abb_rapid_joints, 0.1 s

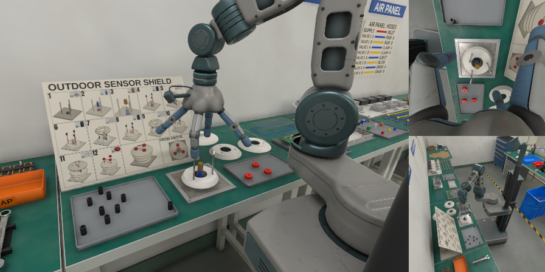R joints 6 -51 -2 127 0 54 78, 426 178 134, 0 0 -100, 83 -56 0, 119, tips 0 -69 157, 124 0 138, 0 69 158, -124 0 138. Torso joints 538. Base. Camera -136 396 411, 85 -34 -40, -35 -94 5
MoveAbsJ [6.4,-50.6,-1.9,127.5,-0.2,54.3,78.5], vmax, fine, tool0;
g_MoveTo 119.0;
Set_thumb [0.0,-69.0,157.1];
Set_index [124.0,0.0,138.2];
Set_middle [0.0,69.0,157.5];
Set_ring [-123.8,0.0,138.0];
Set_torso [538.0];
Set_base [0.0,0.0,0.0];

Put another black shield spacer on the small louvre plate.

MoveAbsJ [6.3,-50.5,-1.9,127.1,-0.1,54.8,78.4], vmax, fine, tool0;
g_MoveTo 118.4;
Set_thumb [0.0,-68.8,157.1];
Set_index [123.9,0.0,138.5];
Set_middle [0.0,69.0,157.6];
Set_ring [-123.5,0.0,138.5];
